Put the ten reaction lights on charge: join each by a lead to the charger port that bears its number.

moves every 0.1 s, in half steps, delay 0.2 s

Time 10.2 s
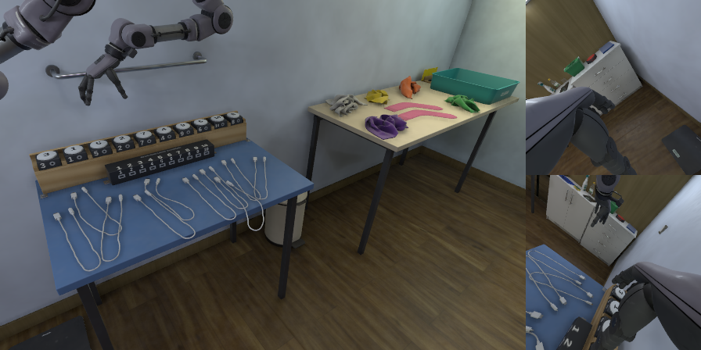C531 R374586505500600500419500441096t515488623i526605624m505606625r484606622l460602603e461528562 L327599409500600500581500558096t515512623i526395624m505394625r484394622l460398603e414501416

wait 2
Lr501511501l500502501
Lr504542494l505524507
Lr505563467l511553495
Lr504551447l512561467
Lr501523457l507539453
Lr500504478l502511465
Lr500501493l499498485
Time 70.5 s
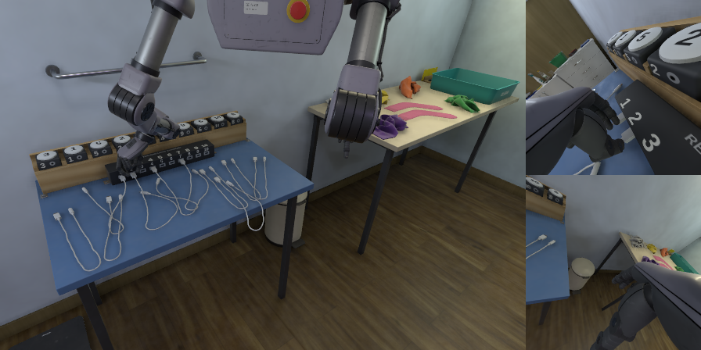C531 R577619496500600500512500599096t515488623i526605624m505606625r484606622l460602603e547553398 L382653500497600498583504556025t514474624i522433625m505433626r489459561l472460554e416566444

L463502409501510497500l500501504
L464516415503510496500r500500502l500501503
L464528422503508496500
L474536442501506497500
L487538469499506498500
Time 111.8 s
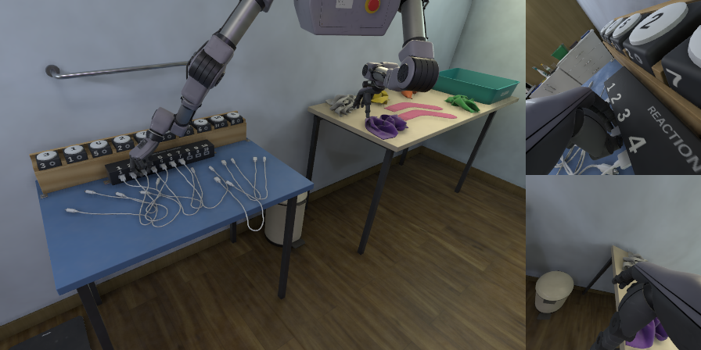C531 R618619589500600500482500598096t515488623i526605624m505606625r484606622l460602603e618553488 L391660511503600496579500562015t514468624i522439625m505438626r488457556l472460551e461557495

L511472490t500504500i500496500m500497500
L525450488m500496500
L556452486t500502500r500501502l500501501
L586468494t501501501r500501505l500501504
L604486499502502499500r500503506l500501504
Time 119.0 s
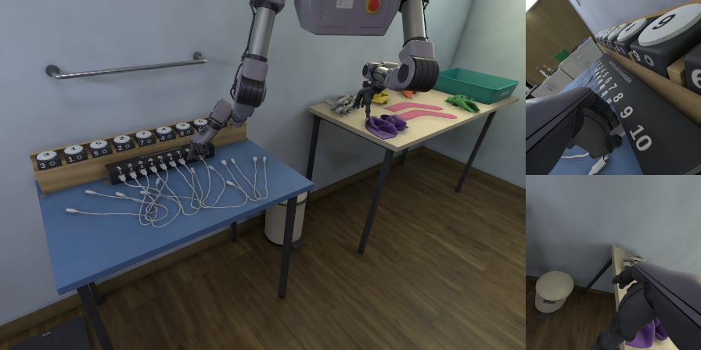C531 R618619589500600500481500598096t515488623i526605624m505606625r484606622l460602603e618553488 L440660545497600497582504558010t513466624i522441625m505441625r488458556l472461551e493573498

L493498521
L492496524t510463482m500519490r500499499l500499499
L493496526
L491496527
hold
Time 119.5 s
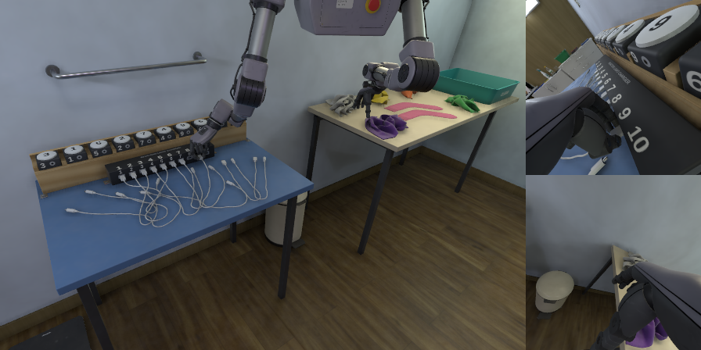C531 R618619589500600500481500598096t515488623i526605624m505606625r484606622l460602603e618553488 L439660546497600496582505557010t512466624i522441625m505440625r488457556l472460551e493573499

hold
hold
L495498513t507472488i499514495m500515493
L497498508t502490497i500505498m500505498
L499500503t500501500i500499500m500499500
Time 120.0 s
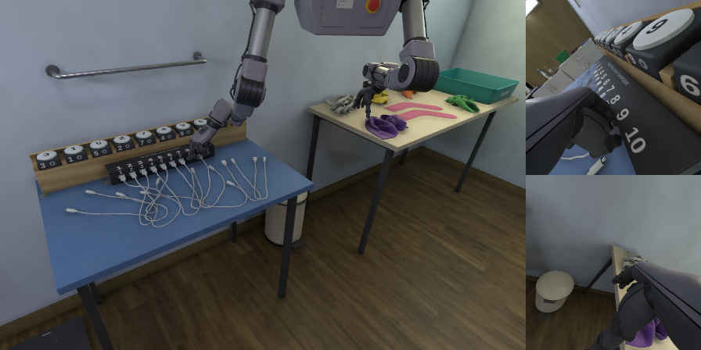C531 R618619589500600500481500598096t515488623i526605624m505606625r484606622l460602603e618553488 L439660547497600496582505557011t513466624i522440625m505440625r488457555l472460550e493573499

L501500497
L501500497i500499500
L503496496t500500499m500499500
L512474492t500502500i500497500m500497500
L525452488499504498500t501505500i501495500m500495500r500501503l500501503
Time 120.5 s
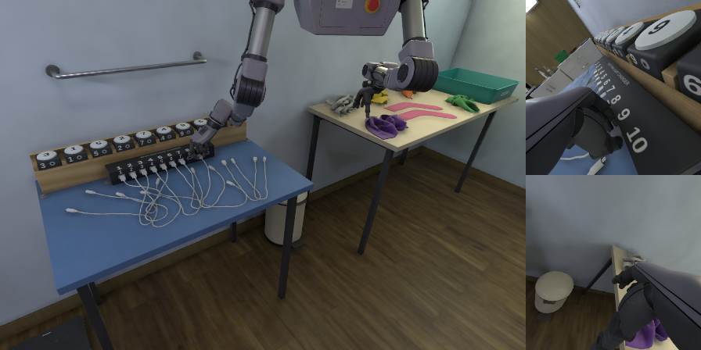C531 R618619589500600500482500598096t515488623i526605624m505606625r484606622l460602603e618553488 L439660546496600498582504557015t513469624i522438625m505438626r488457555l472460550e493572497

L553456490501512497500r500501505l501502505
L582474496503520496500t501502500i500498500m500498500r500501505l501502506
L597504502503524496500t501500500r500501505l500502505
L590526503501522497500i500501500r500501505l500501504
L564538504501518497500r500501504
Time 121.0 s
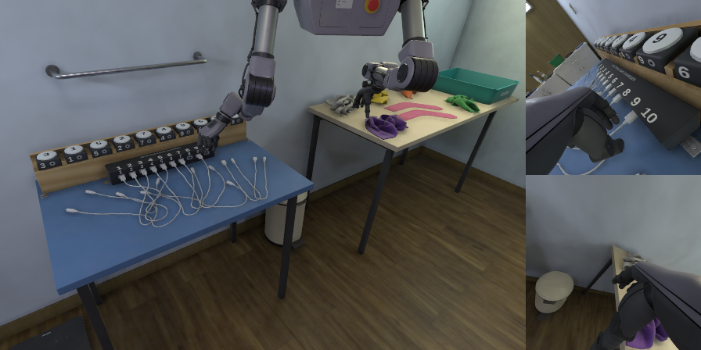C531 R618619589500600500482500598096t515488623i526605624m505606625r484606622l460602603e618553488 L455652545498600499589502546024t514473624i522433625m505434626r488458561l473462557e505569488

L538540504501512497500r500501503
L516526501501506497500l500500501
hold
hold
hold
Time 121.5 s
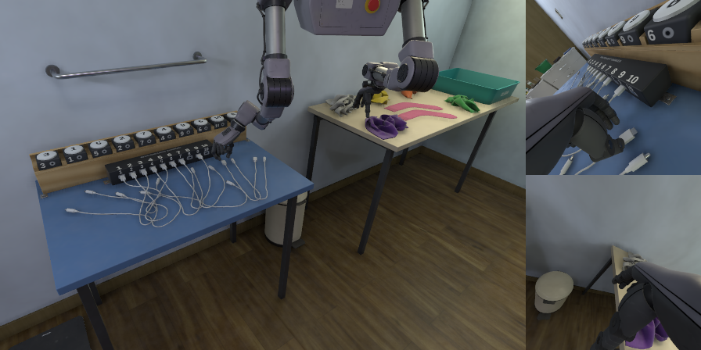C531 R618619589500600500482500598096t515488623i526605624m505606625r484606622l460602603e618553488 L465660545500600499593500538023t515472624i522434625m505434626r489460566l473463559e515570490

L498518501503498501500
L498534501
L500534500500498500500
L500524500t500499500i500501500m500502499
L500514500t500496500i500504500m500506499
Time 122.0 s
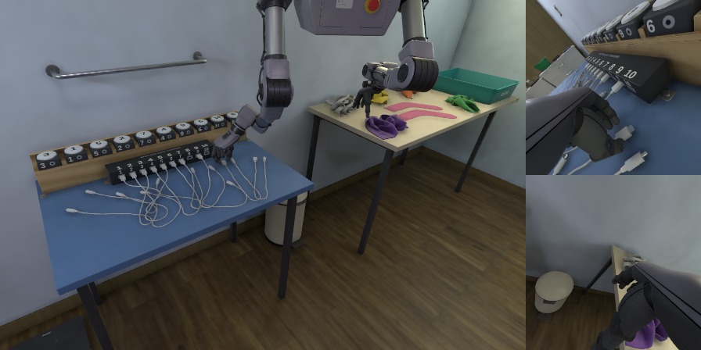C531 R618619589500600500481500598096t515488623i526605624m505606625r484606622l460602603e618553488 L465665545500600500592500539023t515472624i522434625m505434626r489460566l473463560e514571492

L500508500m500505500
Lt501496500i500504500m500504500
Lt501495500i500505500m500504500
Lt501495500m500505500
Lt501494500i500505500
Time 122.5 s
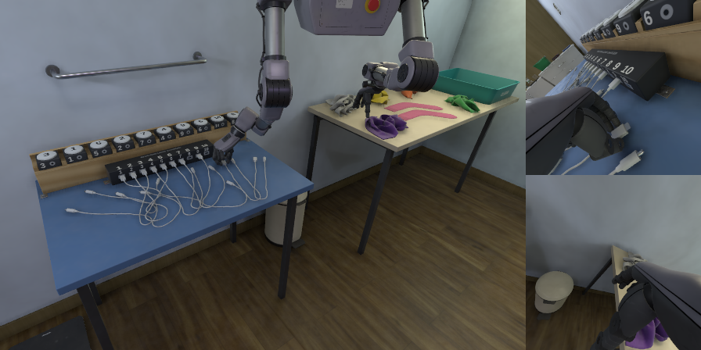C531 R618619589500600500482500598096t515488623i526605624m505606625r484606622l460602603e618553488 L465666545500600500592500539017t514471624i522439625m505440625r489460566l473463560e514572493

Lt501498500i500502500m500501500
Lt503483495i499507498m500506497r500500499l500500499
Lt504469487i499513494m500513493r500500497l500500497
L501502497t506459480i499518491m500517490
L498480496t506462481i499518491m500518490r500500497
L493452495500498500500i498520492m500519490r500500497l500500498
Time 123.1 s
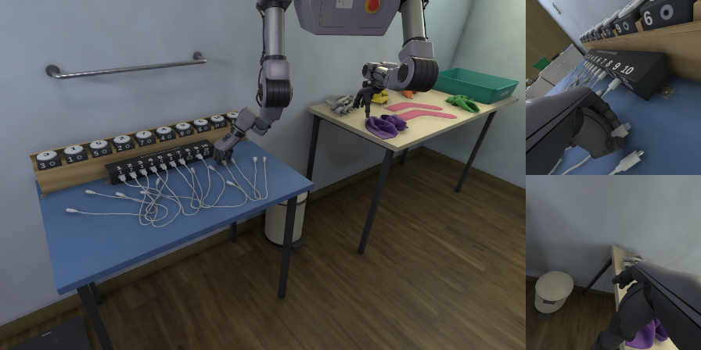C531 R618619589500600500481500598096t515488623i526605624m505606625r484606622l460602603e618553488 L465666545500600500592500539011t514468624i521442625m505442625r489460564l473463558e514572493

L466440481499492503500t506463482l500500498
L440446467499486503500r500500497l500500498
L416470456499482503500i498521491m500519489r500499497l500500498
L405494450497480504500
L406516457497480504500r500499498l500499498
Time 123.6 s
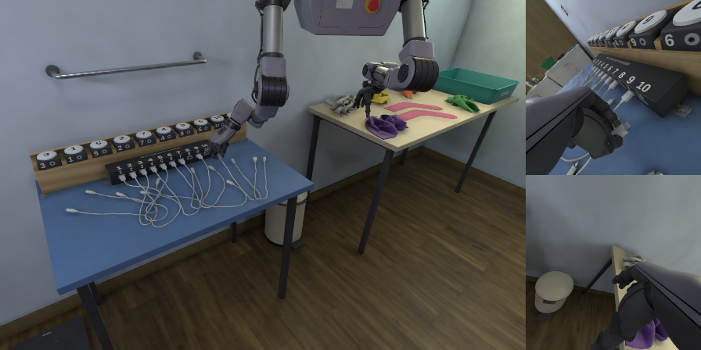C531 R618619589500600500481500598096t515488623i526605624m505606625r484606622l460602603e618553488 L456655540499600500589501545010t514467624i521441626m505442625r489460560l473463555e504567484

L415526472496482502500
L436526502498488501500
L459520525499494503500r500499499l500499499
L484510526
hold
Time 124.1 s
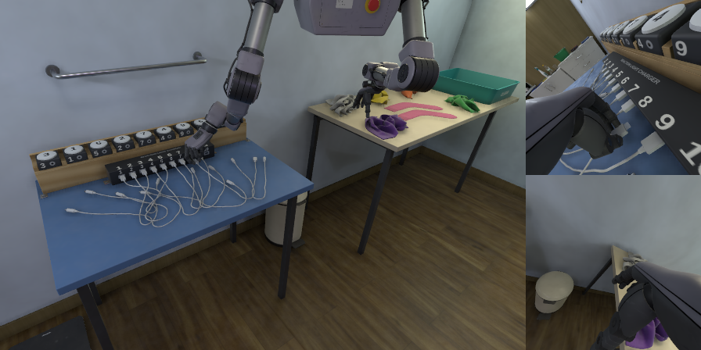C531 R618619589500600500481500598096t515488623i526605624m505606625r484606622l460602603e618553488 L435660534497600499582503558010t514467624i521442626m505442625r488459557l473462552e488567490

Lr500499499l500499499
hold
hold
hold
hold
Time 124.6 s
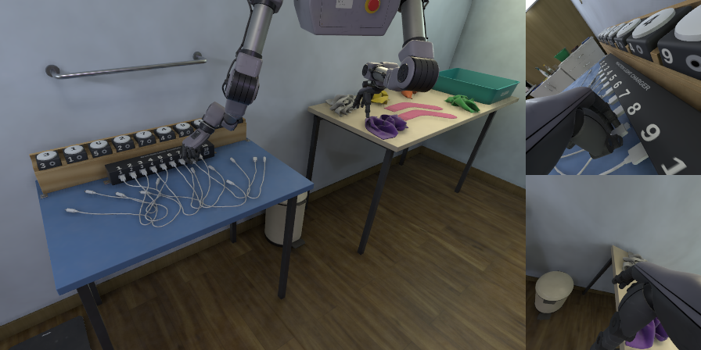C531 R618619589500600500482500598096t515488623i526605624m505606625r484606622l460602603e618553488 L433660536496600498581504558010t514467624i521442626m505442625r488457556l472460551e488568491

L502502499
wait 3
L496498506
L494498510
L492500511
L493500508
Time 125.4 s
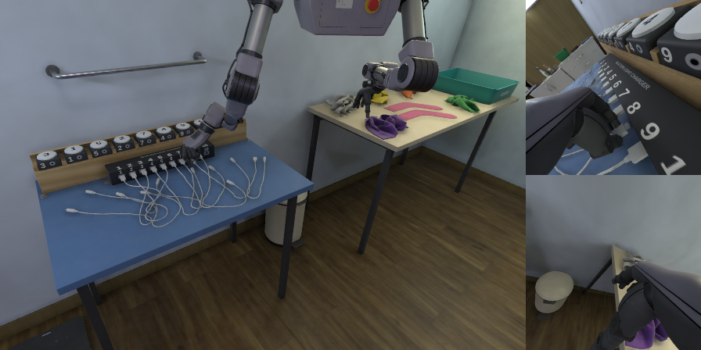C531 R618619589500600500481500598096t515488623i526605624m505606625r484606622l460602603e618553488 L433660537496600498581504558010t514467624i521442626m505442625r488457556l472460551e487569492

L494500510
L493500512
L493500512
L494498514
L493498517
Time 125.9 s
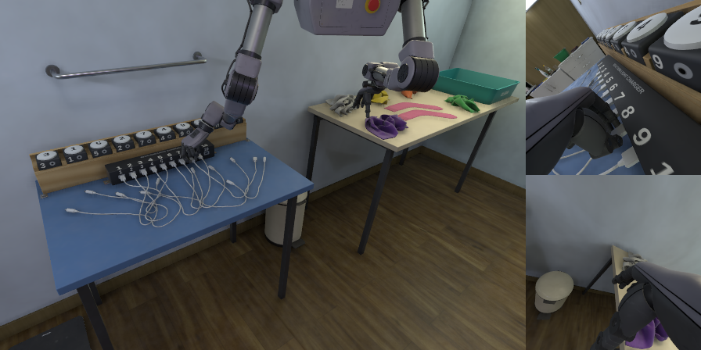C531 R618619589500600500481500598096t515488623i526605624m505606625r484606622l460602603e618553488 L432661539496600498581504558010t513467624i521442625m505442625r488457556l472460551e487569494

L492498520
L492498520
L493496521
L492496524t509464483m500521489
L491498527
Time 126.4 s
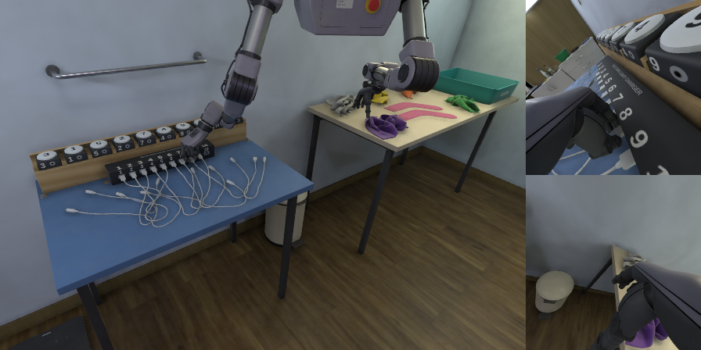C531 R618619589500600500481500598096t515488623i526605624m505606625r484606622l460602603e618553488 L431660539497600497581505558010t511467624i521442625m505441625r488457556l472460551e486570495

L491498527
L492496529
hold
hold
hold
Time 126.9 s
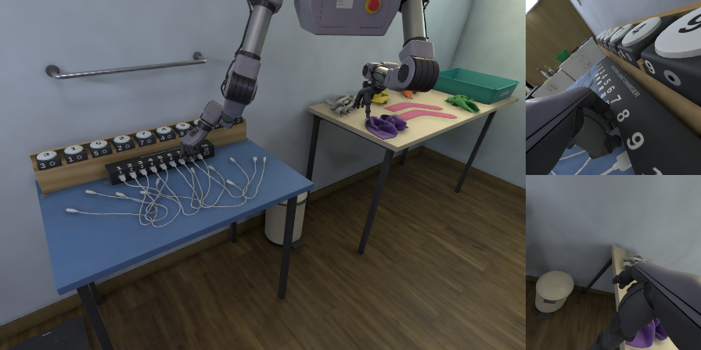C531 R618619589500600500481500598096t515488623i526605624m505606625r484606622l460602603e618553488 L431660541497600496581505558010t512467624i521442626m505441626r488457556l472460551e486570496

L494498516t505481494i499511496m500511495
L496498511t500501500i500501500m500501500
L499500503i500499500m500499500
L501500497
Lt501500500i500499500m500499500
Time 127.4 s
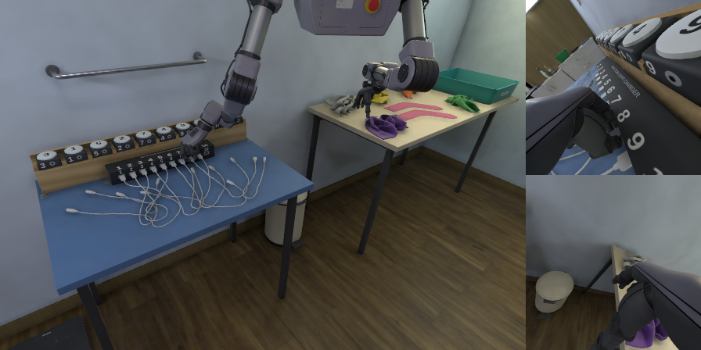C531 R618619589500600500482500598096t515488623i526605624m505606625r484606622l460602603e618553488 L431660541496600498581504558014t512469624i522440626m505440626r488457556l472460551e486570495

L503494496i500499500
L506470490t500504499i500495499m500495499
L513446480t501505500i501493499m500493499r500502505l500501504
L521438470t502503500i500495499m500495499r500501505l501502505
L525448465i500498500m500498500r500501505l501502506
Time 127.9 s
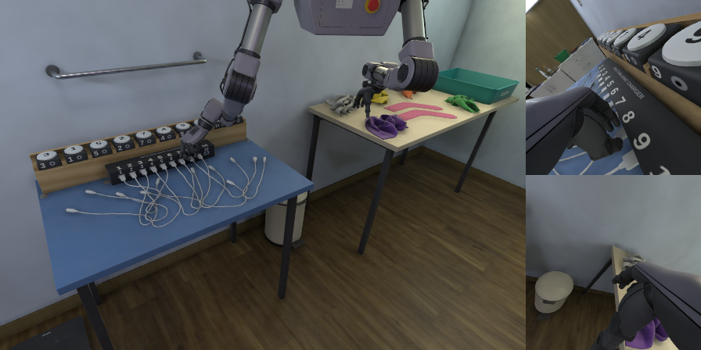C531 R618619589500600500482500598096t515488623i526605624m505606625r484606622l460602603e618553488 L432654538496600498581504558022t512472624i522436625m505435625r488458556l472460552e485566489

L517468476t502499500m500501500r500501505l500501504
L506490490r500501505l500500503
Lr500501504l500500502
hold
hold
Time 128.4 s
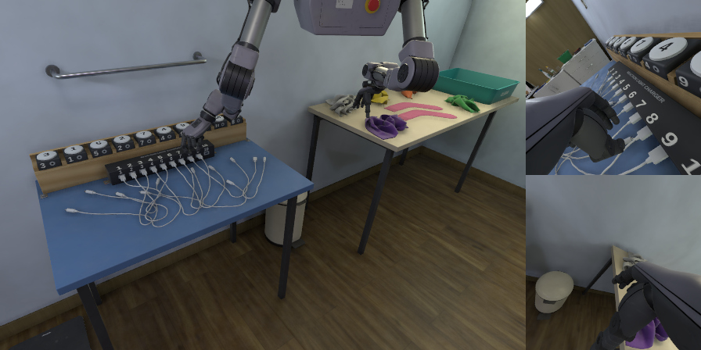C531 R618619589500600500481500598096t515488623i526605624m505606625r484606622l460602603e618553488 L435647534496600498581504558024t515473624i522434625m505434625r489459565l473462559e484561482

hold
B502496505
B507485518
B513470534
B518458548
B521452555
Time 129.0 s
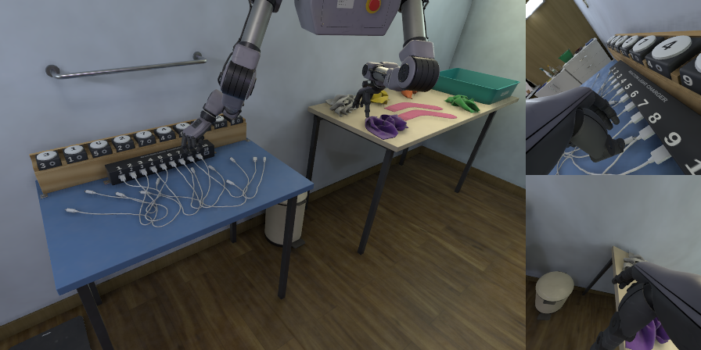C531 R619619593500600500478500598096t515488623i526605624m505606625r484606622l460602603e625553494 L438647531496600498579504561024t515473624i522434625m505434625r489460566l473462559e492561481

B520456551
B516466540
B509481523
hold
hold
